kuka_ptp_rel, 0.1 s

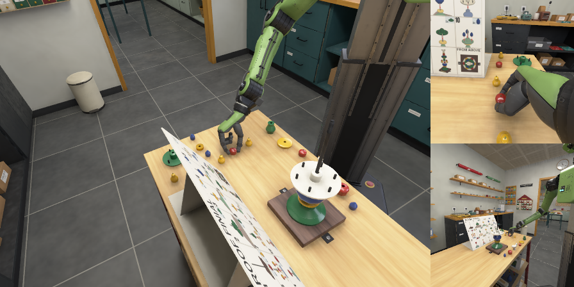R joints -23 40 79 -18 98, 369 -472 788, 43 26 -87, 51 -86 0, 10, tips 15 28 124, 16 63 125, 7 43 72, -10 40 63. Torso joints 824. Camera 975 -286 1403, -68 -28 -67, -31 95 -8

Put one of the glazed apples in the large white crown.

PTP_REL {A1 -1.25, A2 1.38, A3 3.06, A4 -2.14, A5 1.60}
GRIP(0.0)
SET_thumb({thumb_x 0.0, thumb_y 1.3, thumb_z -0.2})
SET_index({index_x -0.5, index_y -1.4, index_z -0.4})
SET_middle({middle_x 0.2, middle_y 0.0, middle_z -1.0})
